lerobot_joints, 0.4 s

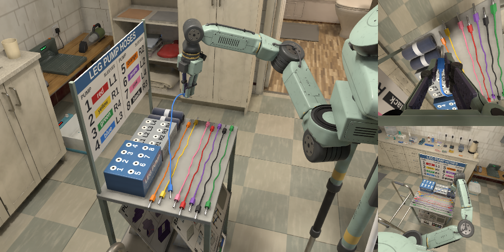R joints 73 111 -76 85 109 -100 -42, 719 -233 182, 10 0 -100, -86 51 -8, 14. Torso joints 606. Camera 479 859 858, 17 -78 -60, -98 -20 -1
{"j1.pos": 72.7, "j2.pos": 111.2, "j3.pos": -75.8, "j4.pos": 85.1, "j5.pos": 109.1, "j6.pos": -99.7, "j7.pos": -42.1, "grip.pos": 12, "t1.pos": 605.6}

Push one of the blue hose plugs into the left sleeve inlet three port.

{"j1.pos": 76.8, "j2.pos": 106.1, "j3.pos": -71.7, "j4.pos": 90.5, "j5.pos": 110.0, "j6.pos": -88.6, "j7.pos": -30.3, "grip.pos": 6, "t1.pos": 605.0}
